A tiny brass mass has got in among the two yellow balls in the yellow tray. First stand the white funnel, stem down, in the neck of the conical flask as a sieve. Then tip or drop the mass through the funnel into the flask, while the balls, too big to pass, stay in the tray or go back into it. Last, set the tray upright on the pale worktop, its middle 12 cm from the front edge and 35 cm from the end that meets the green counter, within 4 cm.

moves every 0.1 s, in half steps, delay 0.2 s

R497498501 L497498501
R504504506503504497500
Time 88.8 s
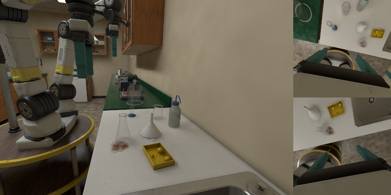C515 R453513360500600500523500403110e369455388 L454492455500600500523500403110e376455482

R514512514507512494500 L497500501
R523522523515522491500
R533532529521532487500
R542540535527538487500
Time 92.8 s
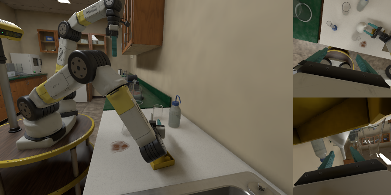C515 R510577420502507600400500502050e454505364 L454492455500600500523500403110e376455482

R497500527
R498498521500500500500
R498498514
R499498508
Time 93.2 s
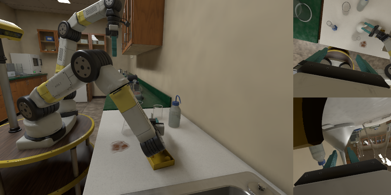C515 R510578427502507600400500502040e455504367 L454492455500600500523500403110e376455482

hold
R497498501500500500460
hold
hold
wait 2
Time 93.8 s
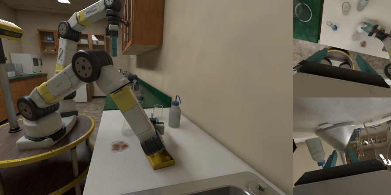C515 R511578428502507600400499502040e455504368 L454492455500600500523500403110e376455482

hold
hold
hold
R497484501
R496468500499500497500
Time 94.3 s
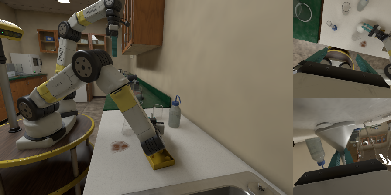C515 R511578429502507600400500502019e455504368 L454492455500600500523500403110e376455482

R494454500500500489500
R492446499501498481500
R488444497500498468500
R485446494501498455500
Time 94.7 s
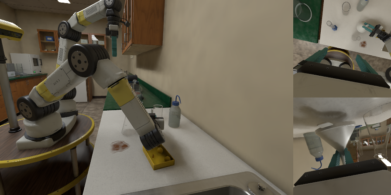C515 R510571428502507600400505502018e452500368 L454492455500600500523500403110e376455482

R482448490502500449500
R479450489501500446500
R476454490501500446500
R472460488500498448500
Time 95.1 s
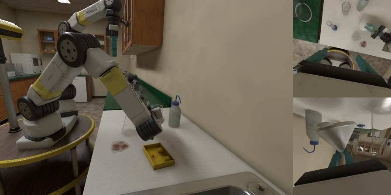C515 R507559426504505600408539502018e446492367 L454492455500600500523500403110e376455482

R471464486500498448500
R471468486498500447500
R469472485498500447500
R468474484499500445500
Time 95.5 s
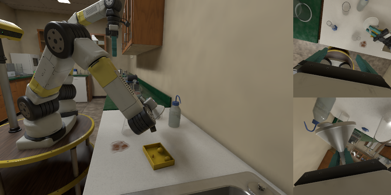C515 R502551423506503600431573501018e438485364 L454492455500600500523500403110e376455482

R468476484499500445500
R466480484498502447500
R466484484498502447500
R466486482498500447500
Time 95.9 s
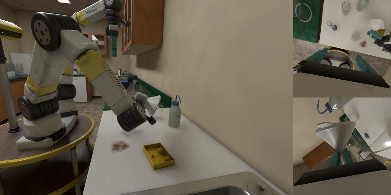C515 R494545419508502600472596501018e429479362 L454492455500600500523500403110e376455482

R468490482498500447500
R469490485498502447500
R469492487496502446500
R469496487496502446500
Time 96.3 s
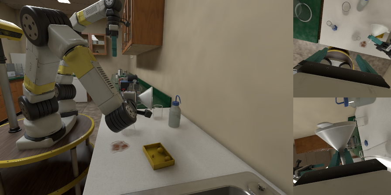C515 R488543415509499600507600500018e425477361 L454492455500600500523500403110e376455482

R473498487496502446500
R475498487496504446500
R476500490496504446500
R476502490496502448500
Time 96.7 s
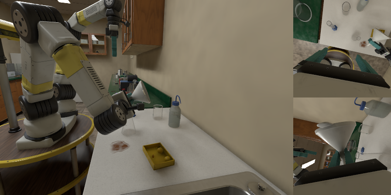C515 R482542412511498599547588497018e421476359 L454492455500600500523500403110e376455482

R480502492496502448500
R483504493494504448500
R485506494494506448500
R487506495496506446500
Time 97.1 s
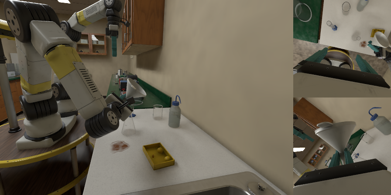C515 R478543409513496599578562493018e419475357 L454492455500600500523500403110e376455482

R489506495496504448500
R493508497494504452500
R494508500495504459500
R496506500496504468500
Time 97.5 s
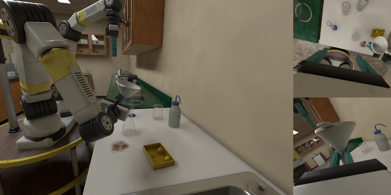C515 R476545408514494599596526488018e418476354 L454492455500600500523500403110e376455482

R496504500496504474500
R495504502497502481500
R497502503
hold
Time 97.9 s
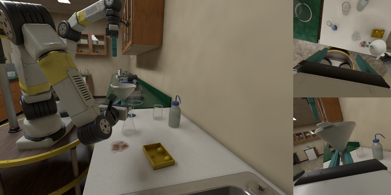C515 R475546407516493598599502484018e418477352 L454492455500600500523500403110e376455482

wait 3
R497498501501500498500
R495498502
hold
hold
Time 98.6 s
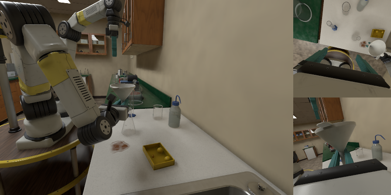C515 R475547408516493598599500484018e418478352 L454492455500600500523500403110e376455482

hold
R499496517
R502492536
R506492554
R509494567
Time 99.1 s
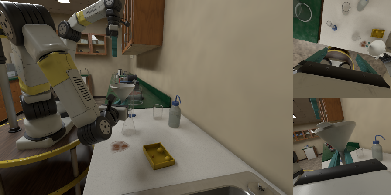C515 R475547409516492598599500484018e418478352 L454492455500600500523500403110e376455482

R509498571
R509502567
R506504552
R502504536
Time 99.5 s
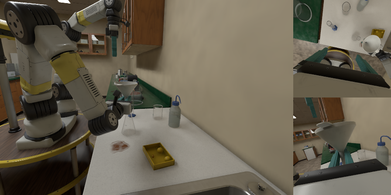C515 R478546423515492599599500485018e420476356 L454492455500600500523500403110e376455482

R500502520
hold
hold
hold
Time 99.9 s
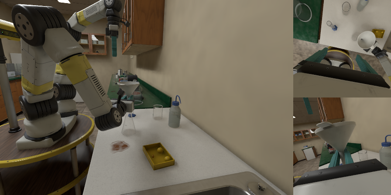C515 R479547431516492598599500484018e423477358 L454492455500600500523500403110e376455482

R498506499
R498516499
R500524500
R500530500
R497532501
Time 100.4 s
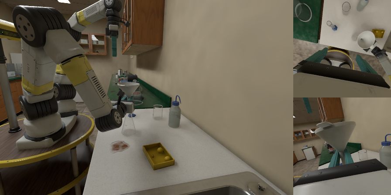C515 R479549431516492598599500484018e425479357 L454492455500600500523500403110e376455482

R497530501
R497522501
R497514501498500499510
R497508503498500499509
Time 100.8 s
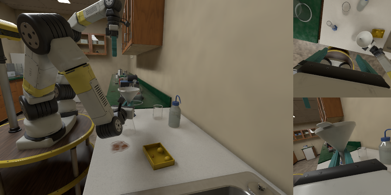C515 R479556431516492598599500484018e429483355 L454492455500600500523500403110e376455482

hold
hold
R497498501500500500510
hold
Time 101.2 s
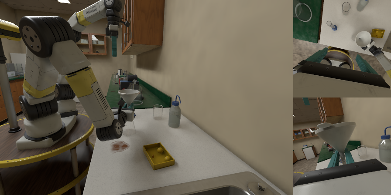C515 R479558431516493599599500484028e430484354 L454492455500600500523500403110e376455482

hold
hold
R497500501500500500510
hold
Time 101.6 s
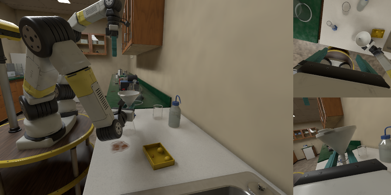C515 R479558431515493599599500484039e430484354 L454492455500600500523500403110e376455482

R497498501500500500511
R497498501
R497500501500500500511
hold
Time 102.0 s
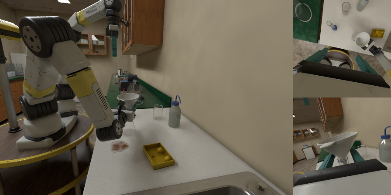C515 R479558431515493599599500484060e430485354 L454492455500600500523500403110e376455482

R497498501500500500515
R497498501
hold
hold
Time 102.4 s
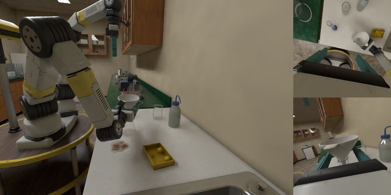C515 R479558431515492599599500484086e430485354 L454492455500600500523500403110e376455482

R494500484498500499506 L507504488
R491500464 L519512469499498497500
R488498441 L530520450
R484496424 L537526437499496497489
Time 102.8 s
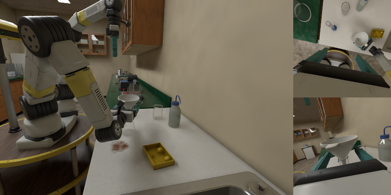C515 R479558428516493599599500484092e429485353 L456493453500600500523500403110e377456482

R483496411 L547532429497496497500
R483488406499502502500 L551536424495496496478
R486464414491512507500 L552542422497496497500
R489440428483520510500 L549544423497496497486
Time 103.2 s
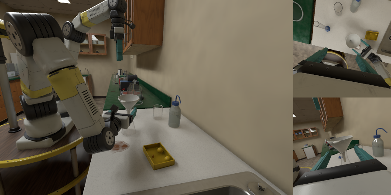C515 R476558410516494598599500484092e425484349 L466499438502600499526498403102e387458476

R490424440480522511500 L549546425495496496500
R493420443479522513500 L549548425495496496489
R494420441479522513500 L549552425497496497500
R492424436479522513500 L548554427498496495488
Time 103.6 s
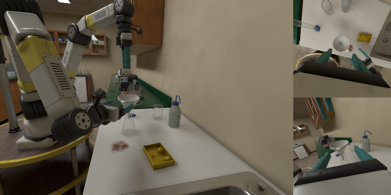C515 R474544393531509595595505469092e409471355 L478510420504600497529496404068e399463466

R490430431479522513500 L547556429496496494500
R489436424480522511500 L546558430495494496489
R487442417480524511500 L546564432495494496500
R487448412479524513500 L544568436498496495489
